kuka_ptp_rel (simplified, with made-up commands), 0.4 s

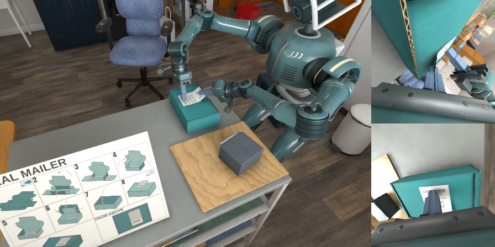R joints 104 29 -103 77 -64 74 -133, 546 -94 91, 0 31 -95, -5 -95 -31, 0. L joints 97 28 -107 121 -162 41 19, 461 -79 97, 58 -70 -41, 56 -2 83, 0. Torso joints 258. Base. Camera 874 643 757, -29 -63 -72, -91 41 0

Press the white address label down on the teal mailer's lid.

R: PTP_REL {A1 -1.12, A2 -0.14, A3 -0.28, A4 -0.10, A5 -0.59, A6 -0.95, A7 -0.20}
R: GRIP(0.3)
L: PTP_REL {A1 -0.02, A2 -0.01, A3 -0.06, A4 -0.24, A5 0.08, A6 -0.26, A7 -0.04}
L: GRIP(0.0)
